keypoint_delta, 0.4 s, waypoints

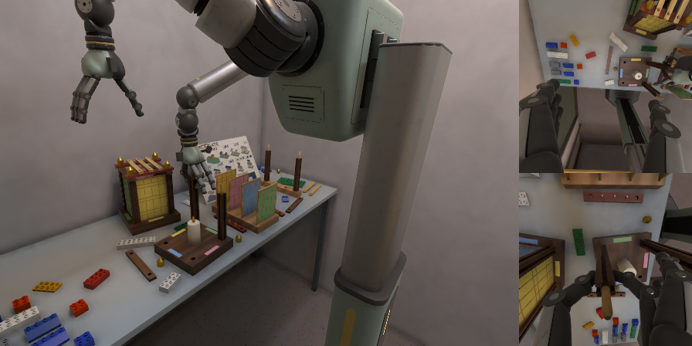R -228 389 912, 6 100 -4, 81 -8 -58, 15, tips 0 -19 144, 23 79 144, 0 14 145, -23 81 144. L -376 107 693, 0 100 1, 63 0 77, 126, tips 0 76 145, 23 -74 147, 0 -74 147, -23 -74 147. Base. Camera 604, 1 34 94, 100 -4 0

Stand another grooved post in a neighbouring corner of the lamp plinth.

R501517499512499492488501509t500528485i500500500m500460474r500500500 L500500500 B500500500
